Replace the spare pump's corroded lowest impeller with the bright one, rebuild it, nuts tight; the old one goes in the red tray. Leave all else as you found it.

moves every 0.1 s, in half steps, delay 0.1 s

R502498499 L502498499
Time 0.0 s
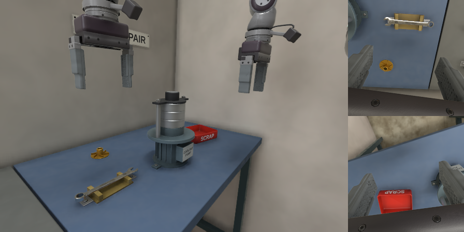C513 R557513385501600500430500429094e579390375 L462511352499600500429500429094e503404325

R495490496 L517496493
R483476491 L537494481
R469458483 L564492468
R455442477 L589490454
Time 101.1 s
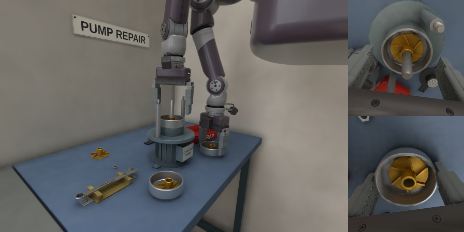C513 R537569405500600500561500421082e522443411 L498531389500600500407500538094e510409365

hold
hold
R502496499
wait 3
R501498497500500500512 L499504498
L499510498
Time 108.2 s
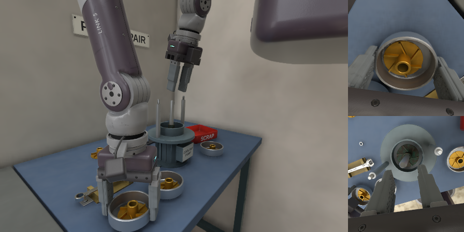C513 R502515389482598512574505567036e541395381 L480568327501600500401501512082e470442331

R492508502526486513500 L500502500
R494508501517488518500 L503504501
R494508501510490517500 L503504501
R497506499502494512500e521518500
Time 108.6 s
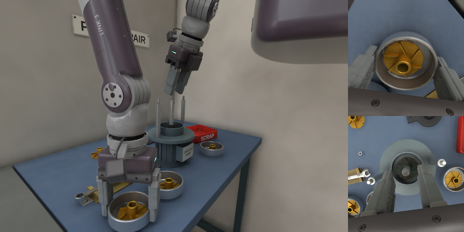C513 R500517389472592528566498575036e549403376 L480569327500600500401500513082e470443332

hold
R502500499
hold
hold
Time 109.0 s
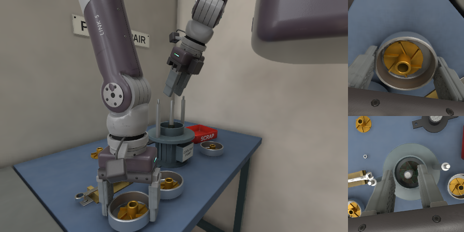C513 R499518389466590528565501576036e552405376 L480569327500600500401500513082e470443332

L502496499500500500500
hold
hold
hold
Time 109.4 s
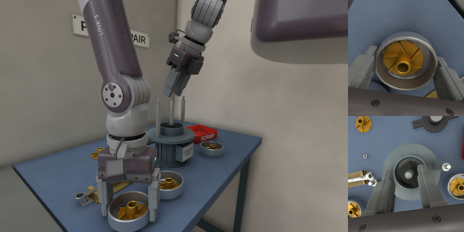C513 R499518389467590528565500576036e552405376 L480569327500600500401500513082e470443332

R504522500 L503496501500500500512
R505546501 L503498501
R504562502
R503570501501500502500
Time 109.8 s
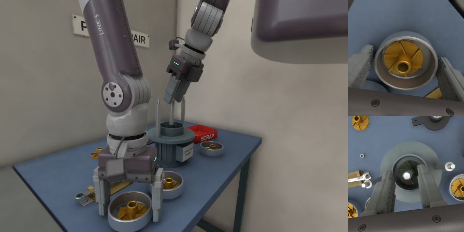C513 R499524389467590528565500576036e551409376 L480569327500600500401500513094e470443332

R503572501e476564495
R504568500
R504552500
R504532500
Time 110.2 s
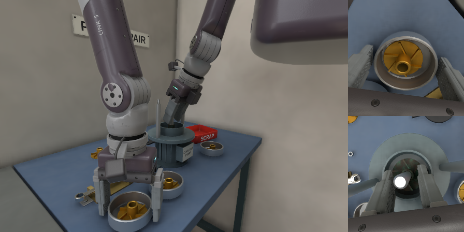C513 R499540389467590529565500576036e546423376 L480569327500600500401500513094e470443332

R503516501e490514499
hold
hold
hold
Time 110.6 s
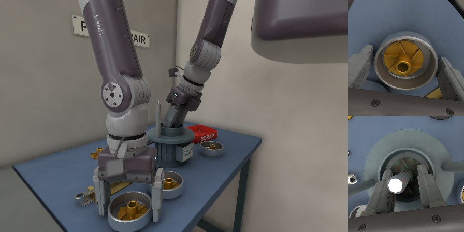C513 R499543390466590528565500576036e545427376 L480569327500600500401500513094e470443332

R504498500500500500472
hold
hold
hold
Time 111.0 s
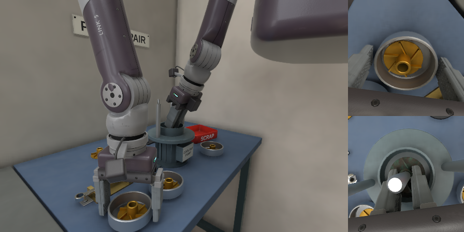C513 R499543389466590528565500576020e545427376 L480569327500600500401500513094e470443332

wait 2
R503478501
R502456499
R500420500
R502400499
